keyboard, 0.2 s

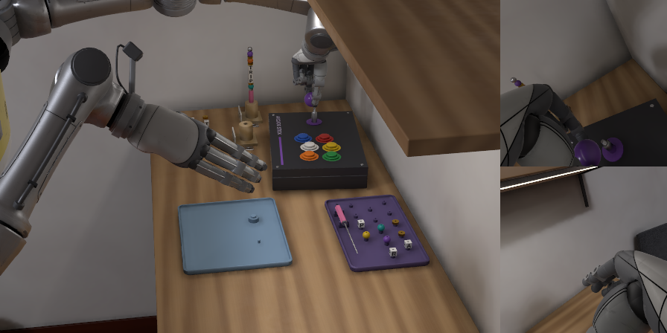R -47 557 1083, 56 66 50, 68 -2 -74, 104, tips 9 -10 133, 25 112 135, 7 113 135, -11 113 131. L 128 784 1822, -1 100 -1, 28 -1 -96, 17, tips 15 -27 134, 17 -73 135, 7 -49 68, -11 -46 60. Base. Camera 1680, -1 47 88, 100 2 0

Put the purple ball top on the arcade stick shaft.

L> d5 f7 w17 x15
